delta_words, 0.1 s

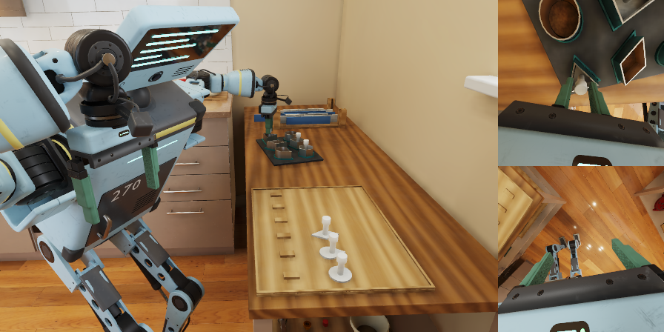R -199 253 470, 0 100 0, -50 0 -87, 110. L 81 478 1495, 0 100 1, -29 1 -96, 30. Base. Camera 549, -1 40 92, 100 2 0

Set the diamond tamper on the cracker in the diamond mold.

R right 0 L up 4 open 5 B500500500
